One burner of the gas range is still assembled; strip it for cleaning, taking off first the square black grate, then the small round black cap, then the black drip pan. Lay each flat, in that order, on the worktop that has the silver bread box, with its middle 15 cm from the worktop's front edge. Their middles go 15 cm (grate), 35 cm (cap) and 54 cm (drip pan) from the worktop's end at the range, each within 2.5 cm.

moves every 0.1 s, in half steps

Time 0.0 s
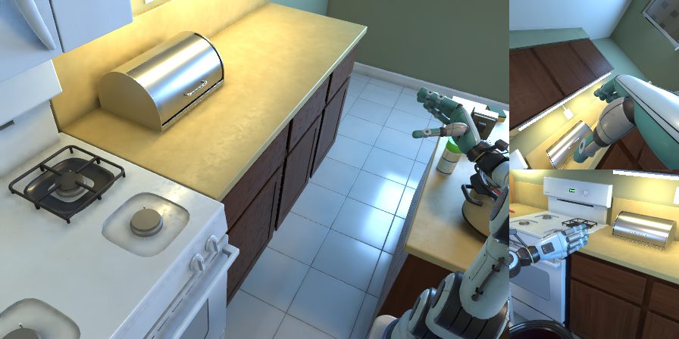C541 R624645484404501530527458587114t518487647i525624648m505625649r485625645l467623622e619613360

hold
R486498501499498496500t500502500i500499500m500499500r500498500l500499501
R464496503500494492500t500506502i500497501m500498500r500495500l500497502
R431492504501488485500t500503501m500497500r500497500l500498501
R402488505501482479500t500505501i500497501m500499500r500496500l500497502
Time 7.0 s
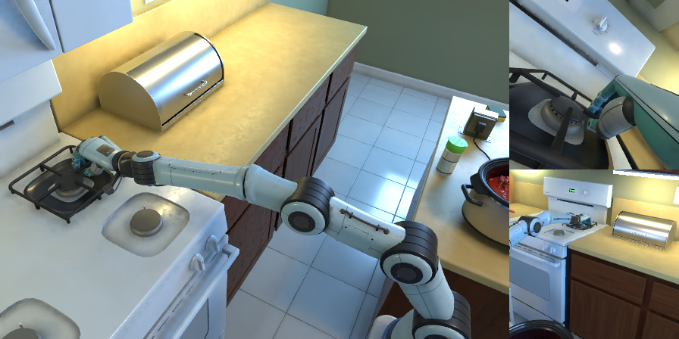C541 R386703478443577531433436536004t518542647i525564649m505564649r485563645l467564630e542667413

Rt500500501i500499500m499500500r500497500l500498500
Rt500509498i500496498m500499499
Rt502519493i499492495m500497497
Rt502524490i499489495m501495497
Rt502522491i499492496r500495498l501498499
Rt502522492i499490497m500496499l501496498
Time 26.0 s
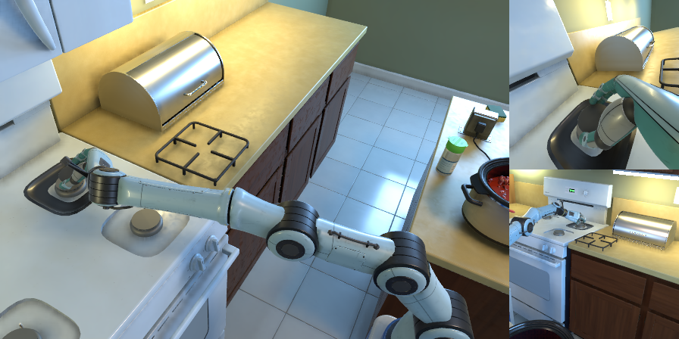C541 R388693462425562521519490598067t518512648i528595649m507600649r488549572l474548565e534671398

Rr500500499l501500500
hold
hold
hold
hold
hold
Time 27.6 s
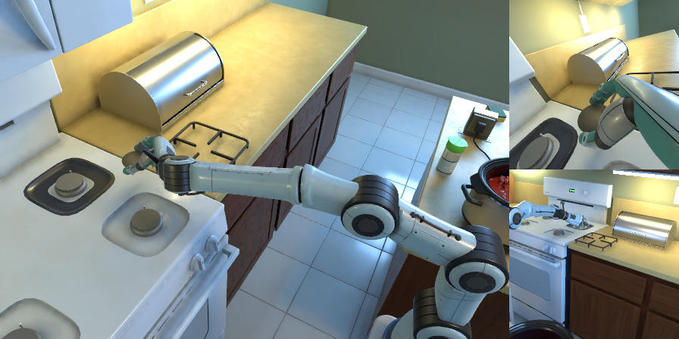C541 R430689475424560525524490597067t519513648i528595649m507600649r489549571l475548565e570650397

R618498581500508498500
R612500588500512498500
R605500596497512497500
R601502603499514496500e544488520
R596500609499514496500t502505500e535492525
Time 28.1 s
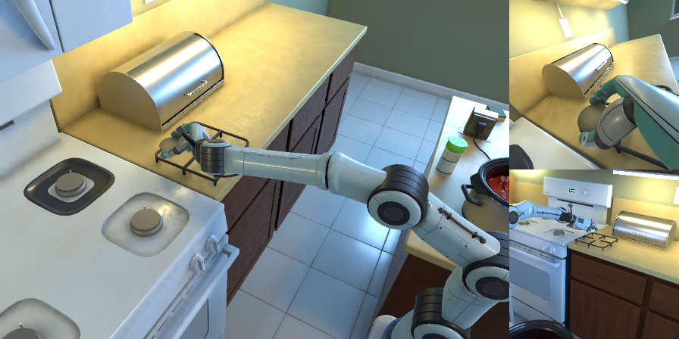C541 R453689494427561530531490595067t519513648i528595649m507600649r489549571l475548565e584644400

R591504612499514496500e529496528
R587502613499512496500e524496531
R587504613499512496500e521496534
R585502615499512496500e517496535
R585502615499512496500e513498538
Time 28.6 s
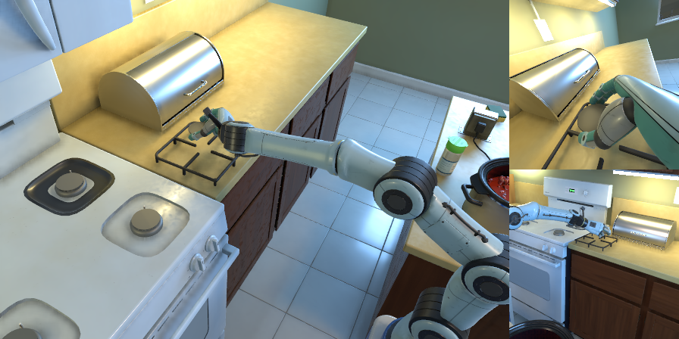C541 R471690518431563535538490592067t520513648i528595649m507600649r489549571l475548565e590643407

R585504615499512496500
R585504615499512496500
R582506612500514498500t499505500
R577512605499514496500
R562518586496512491500
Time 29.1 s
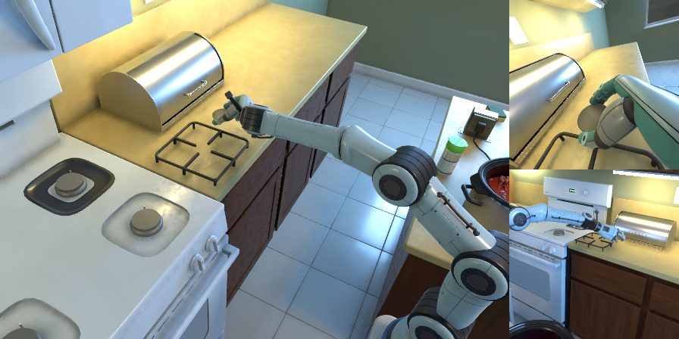C541 R488692542436565540546490588067t519513648i528595649m507600649r489549571l475548565e591643416

R544520563490510484500e485502541
R525524543487508479500
R513528530484508475500
R508534523483508473500
R505534519484506475500
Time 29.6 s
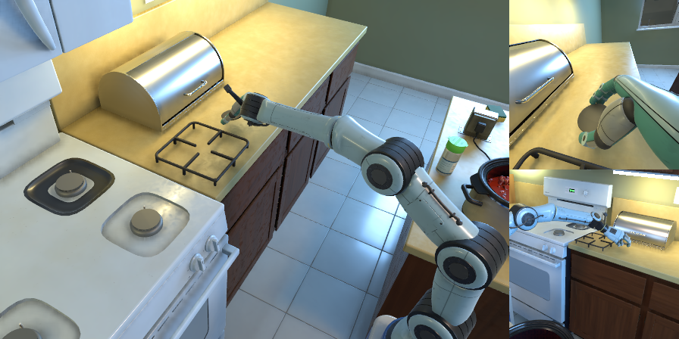C541 R494698550449578536549492587067t519513649i528595649m507600649r489549571l475548565e587643424

R501532514487504480500
R500530510493504487500
R501530504496502493500t499503499i500499500m500497500
R500532502t499498500i500502500m500500501r500499503l500499503
R500524500t499496500i499504500m500502501
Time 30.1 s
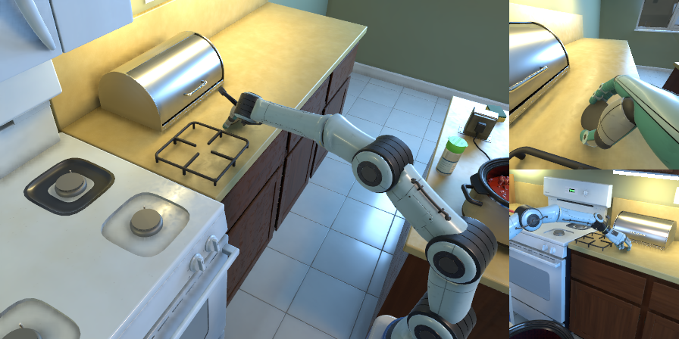C541 R494705552456584533550492586062t518516648i529595649m507597650r489549573l475547566e583645428

hold
Ri499503500r499500502l500500502
Ri499503500m501500500r499500502l500500502
R500500500500500500500t498497500m502500499r500500502l500500502
Ri498502500r500500503l500500502
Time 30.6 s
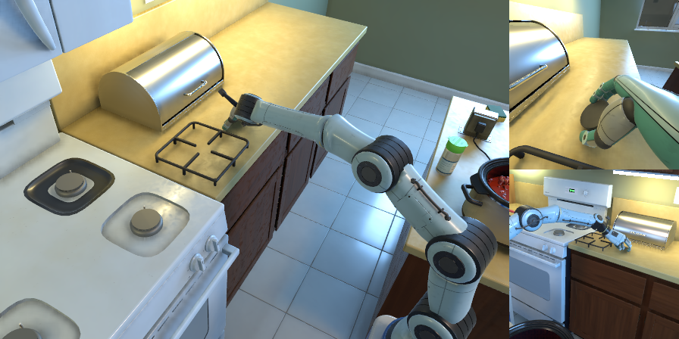C541 R494705552456583533550492586065t519515648i529598649m507599649r488548576l474547570e583645428

Rt498496500
Rl501500501
Rm501499500
Rt498497499
R502502500506500507500
R503506497509498512500
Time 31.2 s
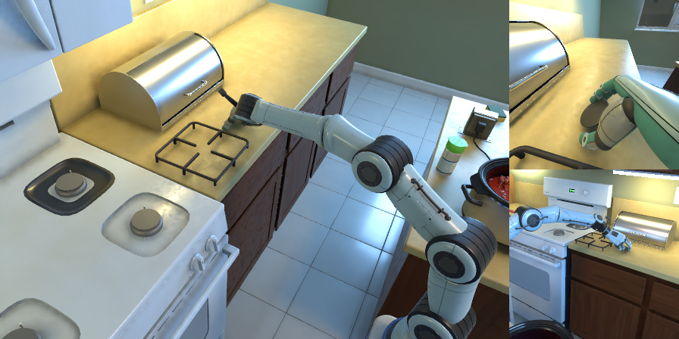C541 R494705552455583534550492586068t518512648i528599649m507599649r488548578l475547571e583645428

R505508495513498520500t499499500
R505510495516498523500
R505510495516498523500
R503512495515498519500t498497501i499503500m501502500
R501510496t498493501i499507500m501506500
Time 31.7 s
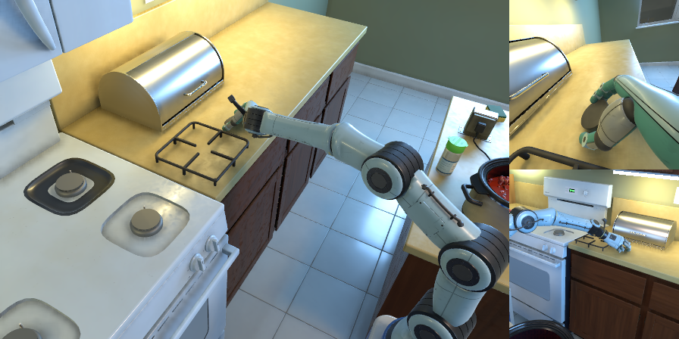C541 R495705551443572541550491586068t518512648i528599649m508599649r488548578l475547571e588646423

R500510498505500505500t498488500i498512500m501511500
R498508499t497482499i498515499m501514499
Rt496481498i498515498m501513499
Rt494483497i499511498m501510499
Ri499506499
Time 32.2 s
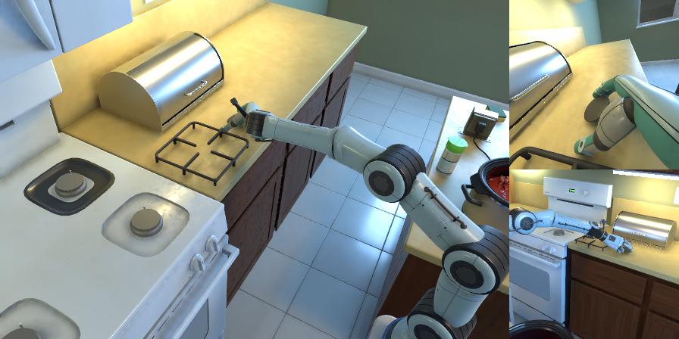C541 R495706551441569542550491586105t521495648i527618648m508618648r488548578l475547571e589647423

Rt493493498i499502500m501501500
Rt492496499i499499500m501498500
Rt492498500i500497501m501496501
Rt492500500i500496501m501495501
Rt492501499i500495501m501495501
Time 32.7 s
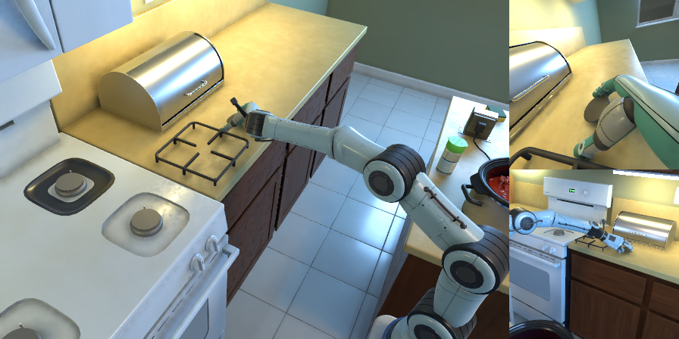C541 R495705551441569542551491586106t520492648i528617649m508617649r488548578l475547571e589647423

Rt492502499i499496500
Rt491503499i499496500m501497500
Rt491504500
Rt491505500i499498501
Rt491506500
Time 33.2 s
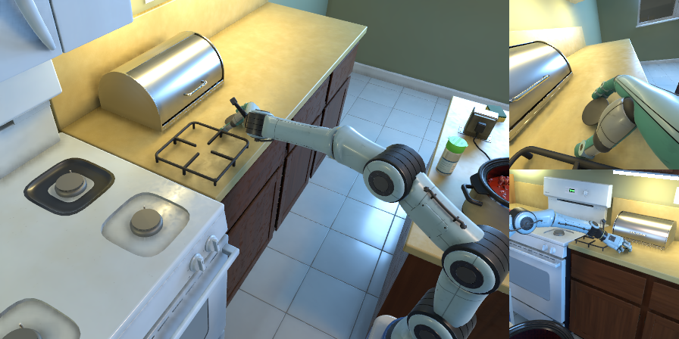C541 R494705551441569542551491586101t519493647i528613649m508612649r488548578l475547571e589647423

Rt491507501
Rt491508500
hold
R500506502t491509500
R501500504
R504494507t491508501
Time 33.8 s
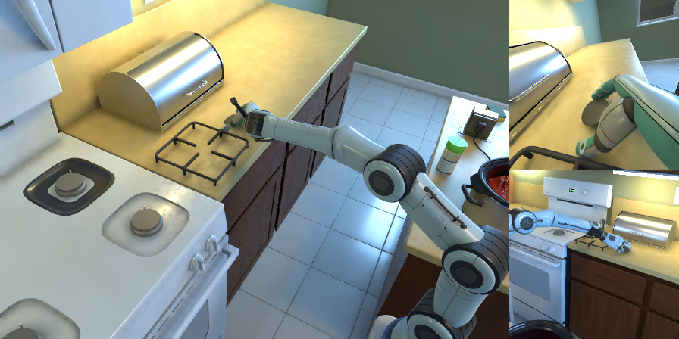C541 R494705550441569541550492586097t517497647i528612650m508612649r488548578l475547571e589647423

R506492517t492508501
R508494527i500500499m500500499
R507498531t496504500i501501500m499500500
R507500531t498502500i501501500
R506500523t499501500
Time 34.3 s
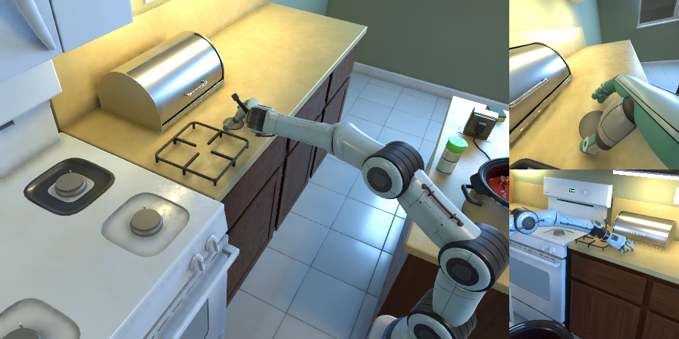C541 R496704555441570542550491586092t513503648i528613649m508612649r488548578l475547571e589647425

Rt500501500
Rt501500500
Rt502500500
Rt502499500
Rt502498500
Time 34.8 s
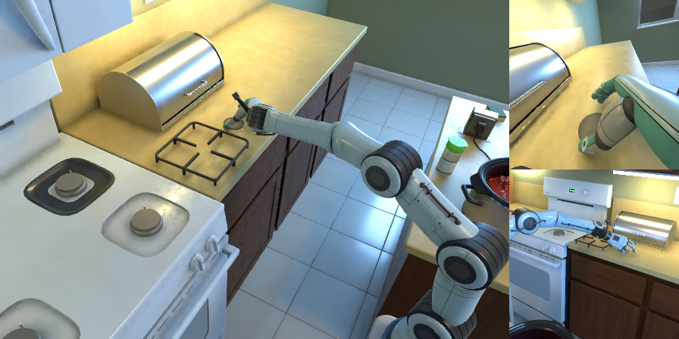C541 R496704557442570542550490586093t515502648i528612649m508612649r488548578l475547571e588647426

Rt503498500
Rt502498500
R500498500
hold
R500498500
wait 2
R501478496t501495500i500504500m500504500
R502458489t501497500i500503500m500503500
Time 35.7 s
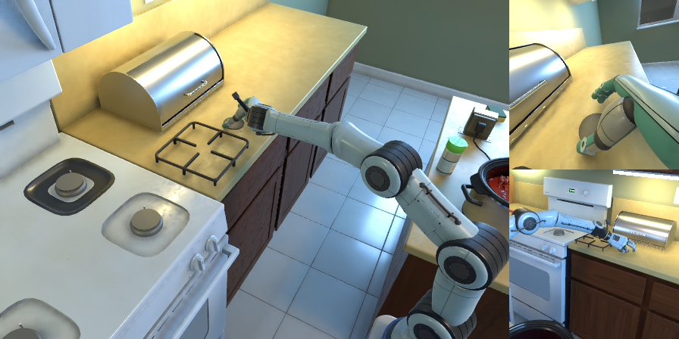C541 R496704557442570542550490586097t517498648i528614650m508613649r488548578l475547571e588647426

R507434476t500495500i500505500m500506500
R512426466i500502500m500503500e525466467
R516432463t500495500i500505500m500505500
R515446468t500494499m500507500
R509466479i500505499
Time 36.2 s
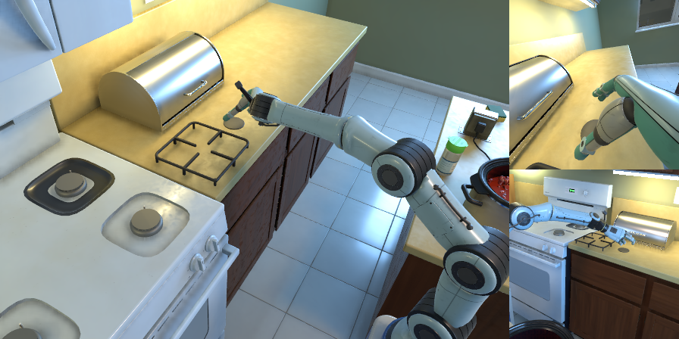C541 R498690551442569542550490586114t517490648i528622649m508621649r488548578l475547571e592641420

hold
hold
hold
hold
Ri499500500m500499500
Ri497500500m499483499
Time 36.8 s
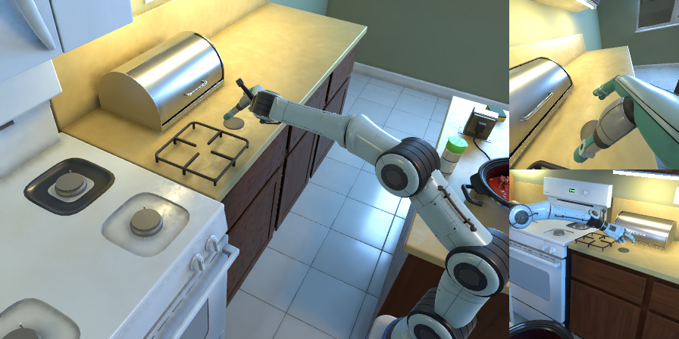C541 R499688550442569542550490586114t517488647i528624649m508624649r488548578l475547571e593639419

Ri493500500m498452484
Ri492500499m499435457
Ri493500499m501450445
Rm502478459
hold
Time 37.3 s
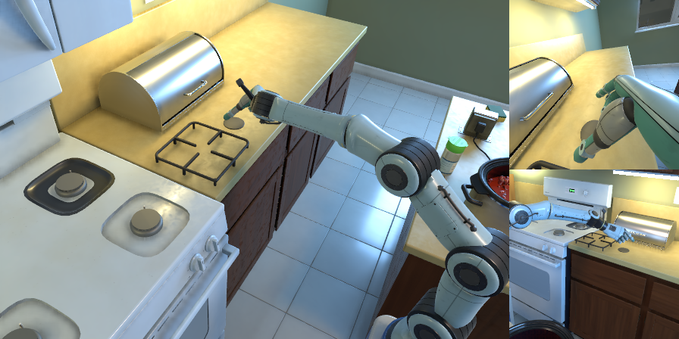C541 R499688550442569542550490586082t518487647i518624648m507552592r488548578l475547571e593639419

Rm500499494
Rm500500498
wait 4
R487496489504494499500t500503501i500496501
R472492478509488496500i500497501
R451484460517480492500
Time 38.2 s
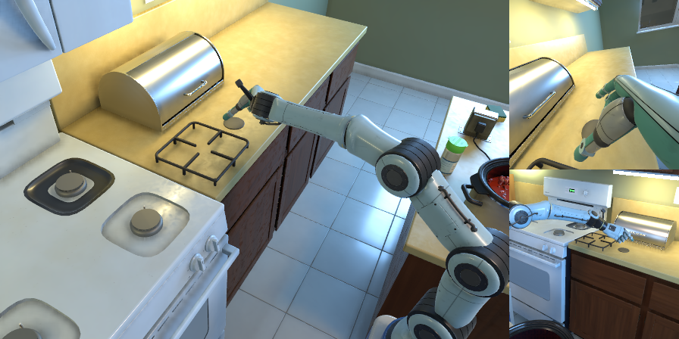C541 R497688548441569542548488587079t518490648i518621648m507552589r488548578l475547571e593639419

R436480449522474489500t500503500i500497501
R426478440526470488500t500503501i500494502m500500499
R419480435525466486500t500505501i500491502m500500497r500500497l500500497e495518472
R416484432525464486500t500502500i500497500m499500500r500499500l500499500e496520476
R415486430523462486500t501500500i500502500m500500501
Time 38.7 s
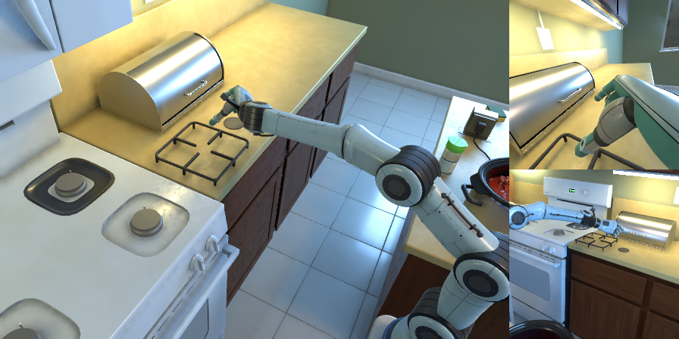C541 R482684537439568541527469591069t518495649i518613650m507552587r488548577l475547570e592642413

R416492432524462488500t500504500i500499500m500500499r500500499l500500499
R415494430522460489500t500501499i500499499m500500501r500500501l500501500
R415498430520460487500t500502499i500498499m500500501
R415496430520458487500t500503499i500499499
R417498429518458488500t500505500i500495500l501500501
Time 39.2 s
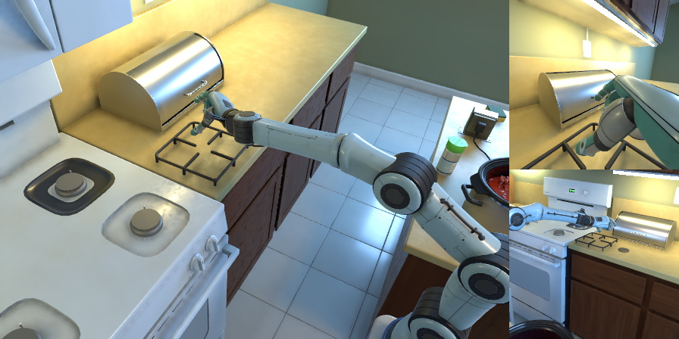C541 R464682522435568534498454589066t518498648i518613649m507552588r488547579l474547570e590644410

R417502429518458488500t500506500i500495500
R417504427515458486500t500506500i500495500
R417504429515458484500t500505500i500495500
R417504429515458484500t500505500i500495500
R417504427514458482500t500505500i500495500
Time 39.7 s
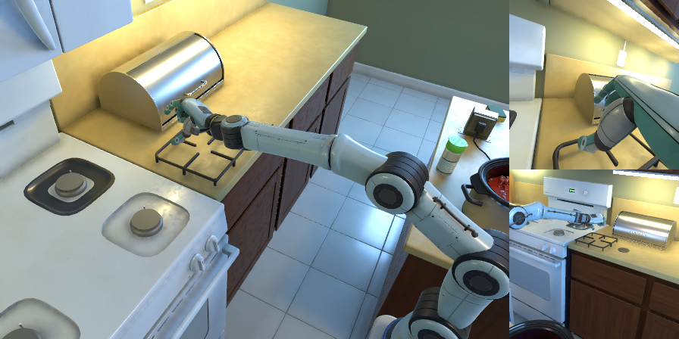C541 R447683506435572523467446578053t518507648i518604649m507552588r488547579l475547571e586643411

R417506429514458482500t500505499i500495498
R417508429514460482500t500505496i500495495
R417510429514460480500t500505496i500497497
R417510427516460480500t500504501i500496500m500500498r500501498l500500499
R419512427515460478500t500498502i500499498m501500500r500501500l500499500
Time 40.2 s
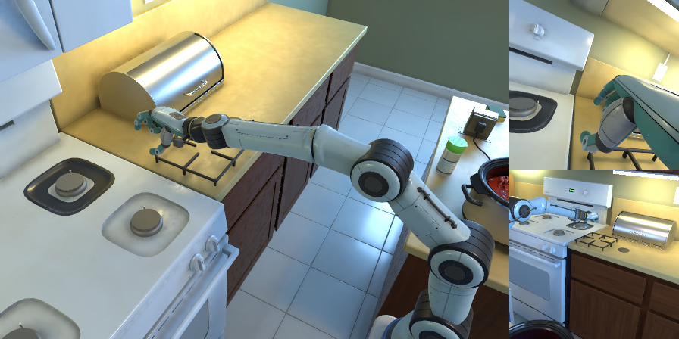C541 R430685491440579513440445558042t518515645i518597646m507552588r488548579l475547571e576636413

R419518427515462478500t500500497i500498495m500500501
R419522429515464476500t500502498i500501500m500500501
R419526429514466474500t500505500i500496501m500500497r500500497l500501498
R424526432514468474500t500501497i500500498m500500499r500499500l500501500
R432526438515472476500t500501498i500499499
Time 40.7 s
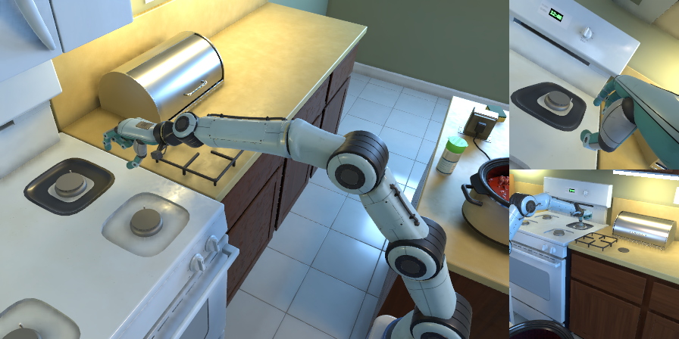C541 R414690476452588509419453534037t519517644i518593644m508552587r488548577l474547570e562635415

R447522451512478481500t500504498i500498500m500500499r500500498l501500498
R461516464509484486500t500504498i500496500m500500496r500500496
R476510479506490492500l501501497
R489504490m500500496r500500497l501501497
Rm500500496r500500497l500500497
